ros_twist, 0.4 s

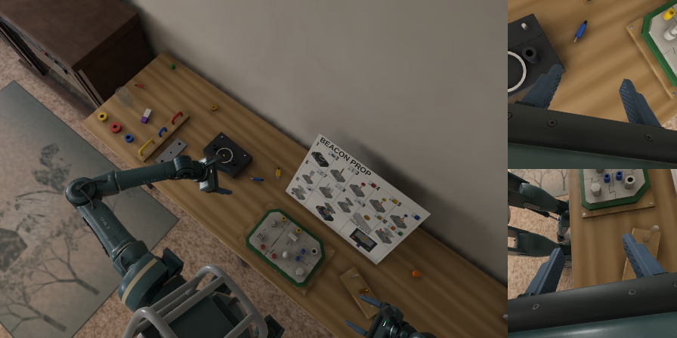R 361 -289 165, -5 70 -71, 100 8 1, 76. L 442 304 108, 44 -42 -80, -68 -73 1, 76. Base. Camera 150 -78 1324, 30 26 -92, 64 -77 -1

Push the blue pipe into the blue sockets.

right_twist: {linear: {x: 0.000, y: 0.000, z: 0.000}, angular: {x: 0.00, y: 0.00, z: 0.00}}
right_gripper: {position: 0.076}
left_twist: {linear: {x: -0.006, y: 0.243, z: -0.001}, angular: {x: -0.06, y: -0.07, z: 0.48}}
left_gripper: {position: 0.076}
cmd_vel: {linear: {x: 0.000, y: 0.000}, angular: {z: 0.000}}
